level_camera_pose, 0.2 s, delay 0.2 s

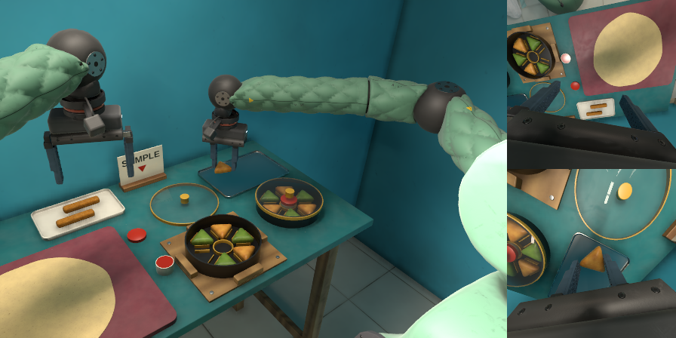R -45 600 972, 0 100 0, -98 0 18, 44. L -261 422 632, 0 100 0, -96 0 -27, 110. Camera 682, 3 53 85, 100 -6 0
R489650493500600500402500518044 L435605408500600500404500473110

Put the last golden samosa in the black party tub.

R487650468500600500401500487041 L435606408500600500404500473110
